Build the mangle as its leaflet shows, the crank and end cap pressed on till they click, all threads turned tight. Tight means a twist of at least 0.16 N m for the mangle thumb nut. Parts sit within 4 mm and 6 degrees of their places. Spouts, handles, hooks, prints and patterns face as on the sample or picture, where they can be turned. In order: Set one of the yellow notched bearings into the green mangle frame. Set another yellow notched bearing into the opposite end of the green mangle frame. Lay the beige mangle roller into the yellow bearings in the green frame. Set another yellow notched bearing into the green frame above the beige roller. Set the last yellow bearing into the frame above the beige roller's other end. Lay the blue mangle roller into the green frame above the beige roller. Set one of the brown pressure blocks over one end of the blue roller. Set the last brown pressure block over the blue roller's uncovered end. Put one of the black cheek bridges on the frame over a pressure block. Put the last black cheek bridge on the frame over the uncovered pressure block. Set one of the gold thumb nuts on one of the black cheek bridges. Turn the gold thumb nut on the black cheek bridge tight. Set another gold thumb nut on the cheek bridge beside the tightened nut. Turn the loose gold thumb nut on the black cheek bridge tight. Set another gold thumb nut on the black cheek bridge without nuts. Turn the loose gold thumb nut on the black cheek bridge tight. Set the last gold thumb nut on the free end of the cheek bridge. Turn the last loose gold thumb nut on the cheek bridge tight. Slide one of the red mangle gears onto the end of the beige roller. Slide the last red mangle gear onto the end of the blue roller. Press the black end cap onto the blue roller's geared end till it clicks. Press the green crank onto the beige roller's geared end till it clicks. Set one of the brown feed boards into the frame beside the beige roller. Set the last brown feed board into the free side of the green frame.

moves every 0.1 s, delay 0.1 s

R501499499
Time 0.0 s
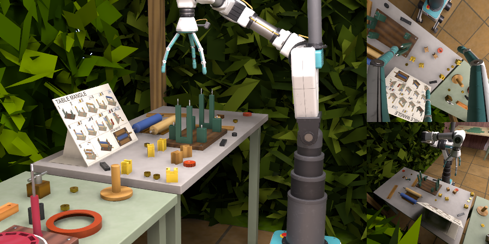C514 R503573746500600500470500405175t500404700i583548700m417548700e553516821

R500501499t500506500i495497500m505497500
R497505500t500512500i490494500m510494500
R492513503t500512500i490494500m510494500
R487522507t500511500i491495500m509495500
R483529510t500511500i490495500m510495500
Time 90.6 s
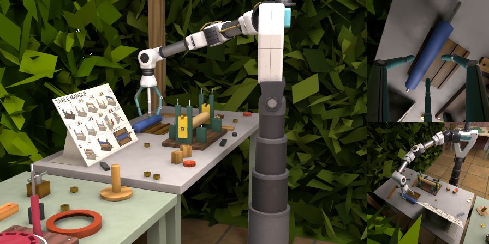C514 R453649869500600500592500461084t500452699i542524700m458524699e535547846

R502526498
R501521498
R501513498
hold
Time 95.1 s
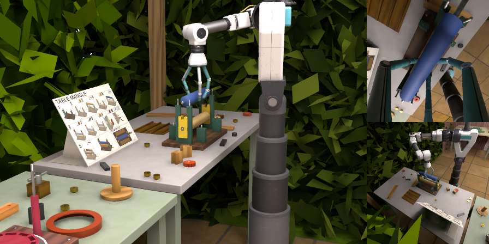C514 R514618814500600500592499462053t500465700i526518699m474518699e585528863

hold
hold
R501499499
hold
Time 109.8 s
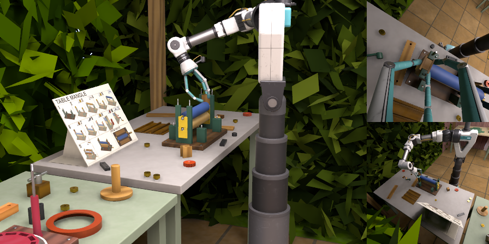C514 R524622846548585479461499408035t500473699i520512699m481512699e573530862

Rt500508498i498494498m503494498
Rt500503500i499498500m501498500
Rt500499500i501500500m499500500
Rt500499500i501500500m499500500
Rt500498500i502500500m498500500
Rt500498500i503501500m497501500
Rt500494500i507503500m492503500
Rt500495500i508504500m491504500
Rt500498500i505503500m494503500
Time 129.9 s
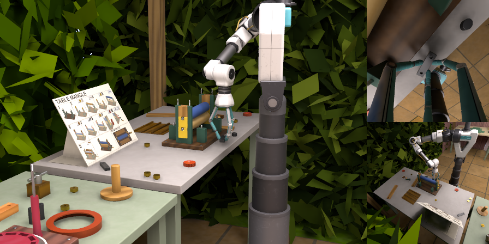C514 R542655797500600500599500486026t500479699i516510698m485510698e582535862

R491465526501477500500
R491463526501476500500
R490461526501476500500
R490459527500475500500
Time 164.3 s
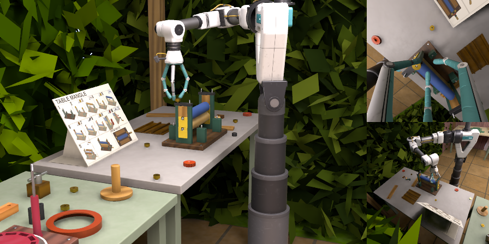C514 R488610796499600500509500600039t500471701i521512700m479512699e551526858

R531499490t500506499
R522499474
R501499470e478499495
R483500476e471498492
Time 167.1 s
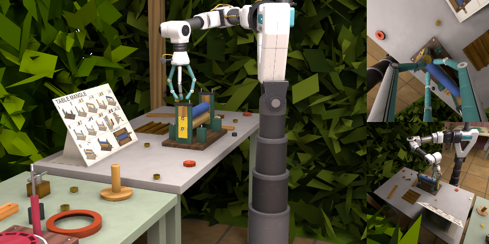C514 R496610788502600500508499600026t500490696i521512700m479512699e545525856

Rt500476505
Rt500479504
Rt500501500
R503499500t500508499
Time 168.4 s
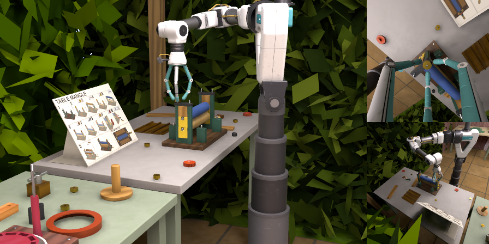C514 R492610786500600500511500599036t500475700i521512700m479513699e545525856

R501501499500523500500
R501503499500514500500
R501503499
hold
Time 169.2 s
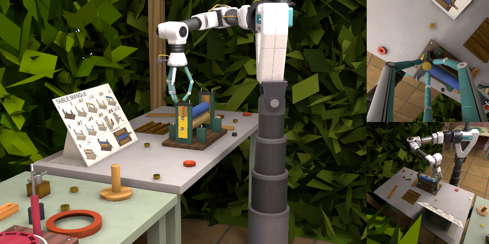C514 R492611787500600500531500595030t500479700i518510700m481511700e545526856

Rt500506500i495497500m505497500
Rt500504498i496498498m505497498
Rt500512495i486492494m515491494
R501499499500504500500t500521492i476486489m524486489
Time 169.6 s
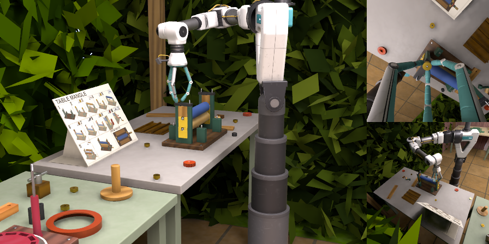C514 R492611786500600500531500595020t500482699i514508699m487508699e545526856

R501499499500519500500t500522492i476485489m525486489
R501498499500537500500t500518494i481488492m520488491
R501498499501552500500t500518494i481488492m519487491
R501498499501555500500t500520493i478488490m519484490
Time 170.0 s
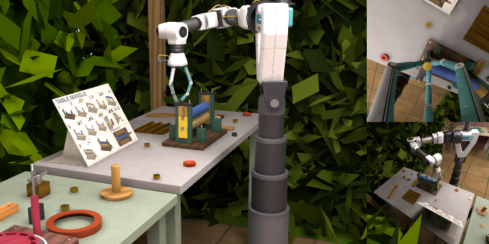C514 R492612786500600500559500581018t500482699i515505698m491510698e545527856

R500498500501541500500t500523492i472489488m519480489
R499498501500524501500t500525491i466490486m519477488
Rt500526490i464490484m518474487
Ri463491484m518473487
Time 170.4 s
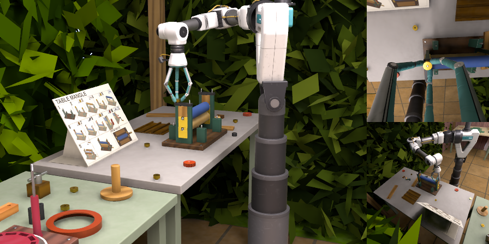C514 R492612786500600500584500555018t500483698i516503698m494511697e545527856

Rm517472487
hold
R499498501501503500500i463492484m517471487
R499498501501506500500t501526490m516470487
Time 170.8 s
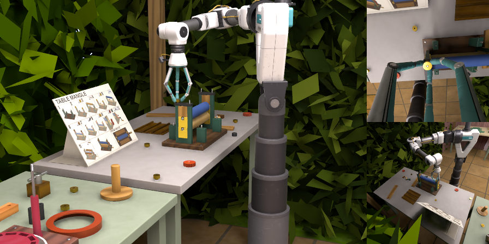C514 R492612786500600500584500554018t500483698i515504698m493511697e545527856

R499498501500508500500
Rt501526490i462493484m515468487
hold
Rt501526490i462494484m515467486
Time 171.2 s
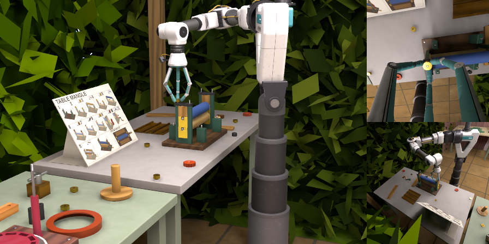C514 R492612786500600499587500549018t500483698i515504698m492510698e545527856

hold
Rt501526490m515466486
Rt501520493i471495489m516478490
Rt500507498i490498497m505491497
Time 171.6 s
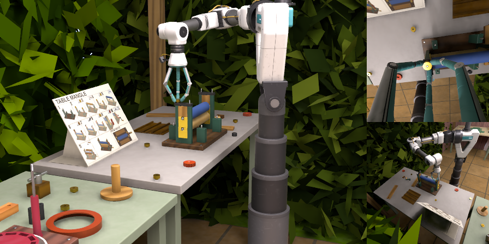C514 R492612786500600499587500549018t500482698i515504698m492510698e545527856

Rt500499500i501500500m500501500
Rt500499500i501501500m499500500
Rt500498500i501502500m498500500
Rt500498500i501502500m498500500
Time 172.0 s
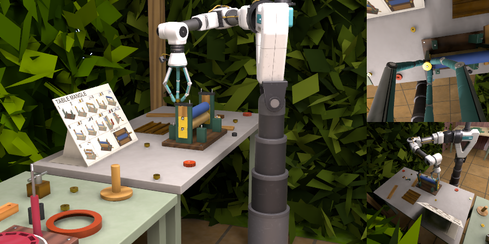C514 R492611786500600499588500548023t500480699i516505698m490512698e545527856

Rt500496500i504503500m494501500
Rt500495500i504504500m491501500
Rt500497501i503505501m490500501
Rt500500501m495500501
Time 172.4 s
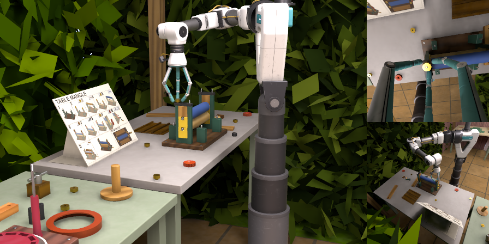C514 R492611787500600499588500548034t500475699i520510699m481513699e545527856

Rm498499501
Ri501501500
hold
Ri500501500
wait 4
R500498498
R500498497
hold
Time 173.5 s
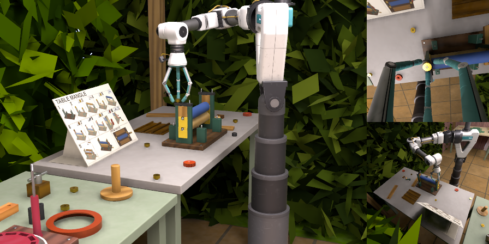C514 R492611786500600499588500548036t500476700i521512699m479512700e545527856

hold
hold
R501493499
R501486498t500498500i502501500m498501500e503493501
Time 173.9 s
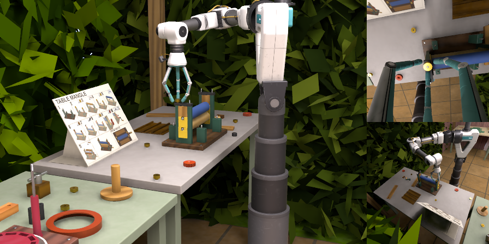C514 R491611786500600499588500548036t500476700i521512699m479512700e544527856

R500478492
R498476484
R495486469501498500500
R491500455
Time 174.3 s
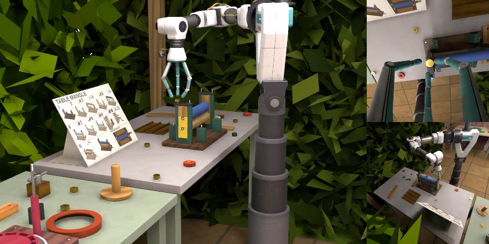C514 R491604782500600499588500548040t500474700i523513699m477513700e541524855

R488514443501497500500
R487521436500497500500
R488525433500496500500e441511462
R489526432
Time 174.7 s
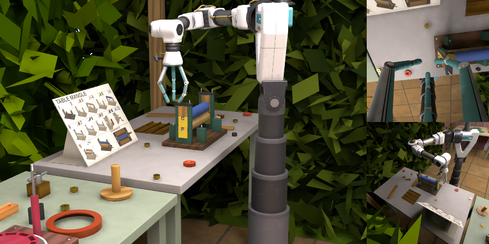C514 R487610763500600500586499551040t500474700i523513699m477513700e521528843

R490527433500496500500
R491529433
R492530434499496501500
R493530434499496501500
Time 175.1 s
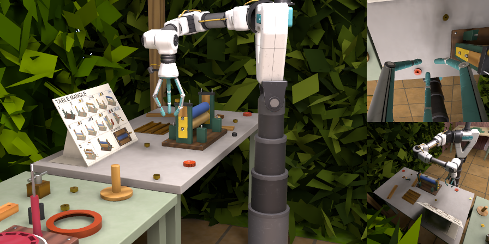C514 R483620741501600501584499555040t500474700i523513699m477513700e503533826

R493529434499496501500e465520445
R493527433499497501500
R491525432499497501500
R491523432500497501500
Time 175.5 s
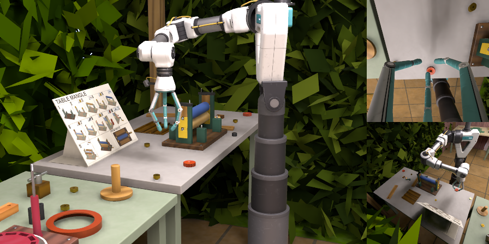C514 R481629720501600500581500558040t500474700i523513699m477513700e491540806

R490520432500497501500
R489519431500497501500
R489521432499497500500
R489526435499497500500
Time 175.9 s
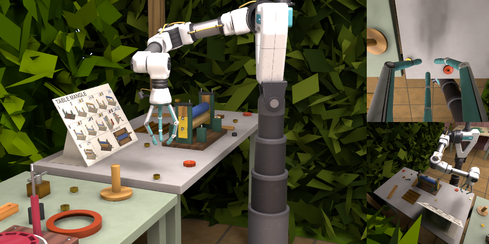C514 R477636698500600501579499561040t500474700i523513699m477513700e485546784

R491535447
R493541460500498501500
R497541476
R499533487
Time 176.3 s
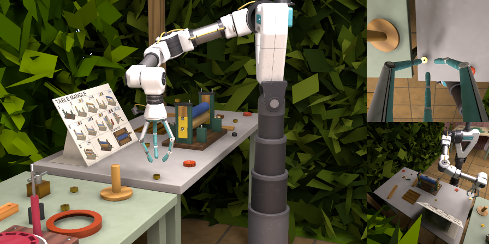C514 R474650682501600501578499563040t500474700i523513699m477513700e486554767

R500521495
R501511498499500501500
R501504499
hold
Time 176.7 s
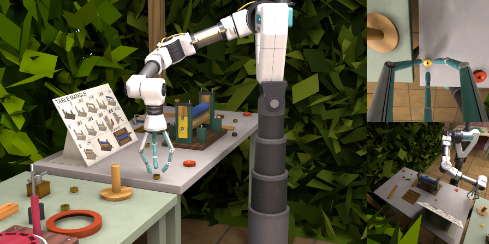C514 R474655681500600500578500563040t500474700i523513699m477513700e487557766

hold
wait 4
R501505499
R501511499
R501517499
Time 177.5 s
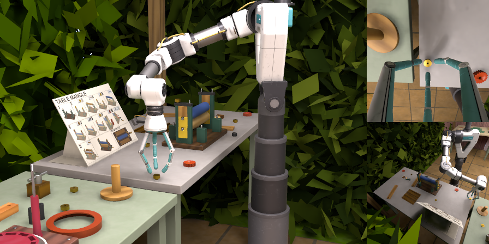C514 R474655681500600500578500563040t500474700i523513699m477513700e487558766

R501517498
R501512498
R501506499
hold
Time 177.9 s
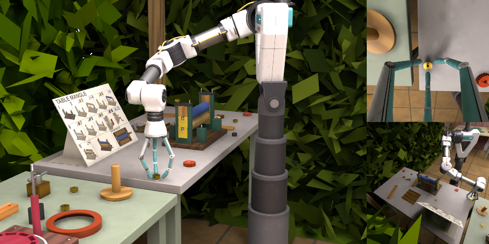C514 R474661681500600500578500563040t500474700i523513699m477513700e488560765

Rt500504500i498499500m503498500
Rt500509500i493496500m508496500
R501499499t500513500i490494500m511494500
Rt500512500i490494500m511494500
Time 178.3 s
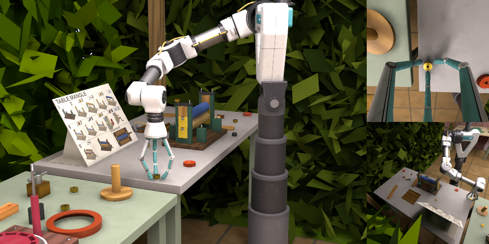C514 R474661681500600500578500563029t500481700i519511699m482511700e488560765

Rt500506500i496498500m505497500
Rt500504498i496498498m505496497
Rt500507496i490494496m510493495
Rt500511495i485491494m515490493
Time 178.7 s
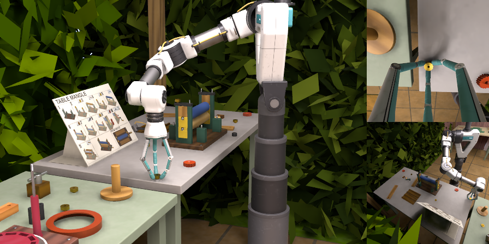C514 R474661681500600500578500563021t500485700i516509700m485509700e488560765

hold
hold
R501494499i486493495
R501487500500499500500
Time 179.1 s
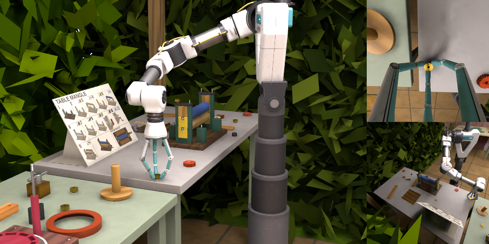C514 R474661681500600500578500563019t500486699i515508699m486509700e488560765

R502477503500495500500
R504468507500490500500
R506460512500484500500
R508455515500480500500
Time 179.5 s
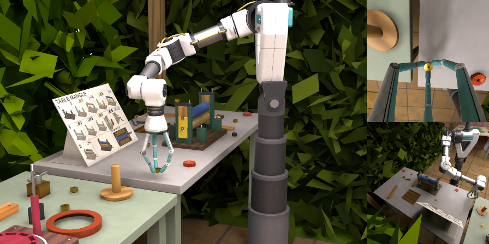C514 R475652683500600500572500570019t500486699i515509699m485509700e486555768

R509450517501478500500
R509447517501477500500
R510444517501477500500e494463522
R510441517500477499500
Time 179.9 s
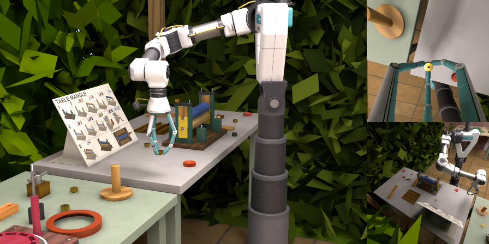C514 R477636689499600500552500586019t500486699i515509699m485509700e484545776

R510441517500477499500
R509443517500477499500
R509447517501477500500
R509451517501478500500
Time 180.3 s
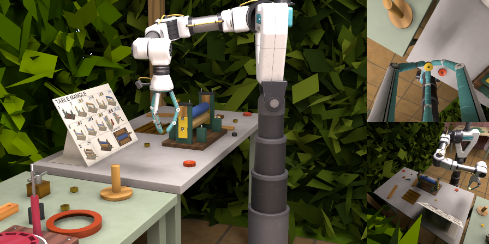C514 R480617695500600499528501596019t500486699i515509699m485509700e483533783

R509456517501478500500
R509460516501479499500
R508466514500483499500
R507472511501488499500
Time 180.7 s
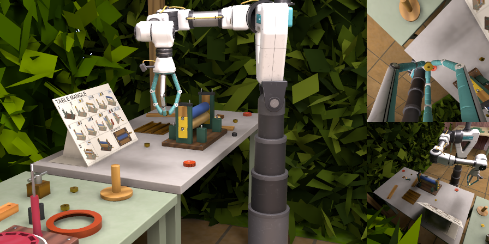C514 R483604701500600500504500600019t500486699i515509699m485509700e484526789

R505481507500493500500
R503489503
R502495500
hold
